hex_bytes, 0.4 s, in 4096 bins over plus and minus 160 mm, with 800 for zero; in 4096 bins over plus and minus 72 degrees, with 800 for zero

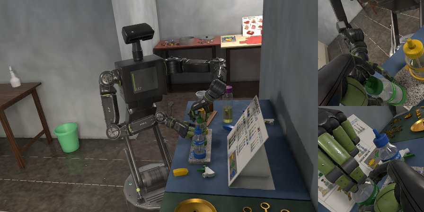R 138 732 1258, 93 35 12, 13 -1 -99, 47, tips 15 13 125, 24 75 125, 7 75 125, -10 43 56, -22 42 51. L 145 671 1262, 0 100 0, 92 0 -39, 50, tips 16 -14 124, 23 -79 125, 6 -79 125, -10 -41 61, -22 -39 57. Base. Camera 1642, -5 41 91, 99 11 0

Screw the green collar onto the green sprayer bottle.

800800800800800800AB28008008008008008008008008008008008008008008008037FC7578008008007A380080080080080080080080080080180182080180881C800800800
